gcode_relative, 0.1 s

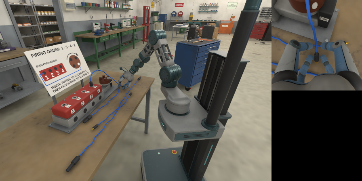R 403 -461 40, 57 -9 -82, -68 -62 -40, 42, tips 0 -30 157, 30 0 157, 0 30 157, -31 0 157. Base. Camera 393 672 617, -9 -87 -49, -99 10 0

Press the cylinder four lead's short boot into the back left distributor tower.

G91 G1 X0.1 Y0.2 Z-0.5 A0.0 B0.0 C0.0 S42.2
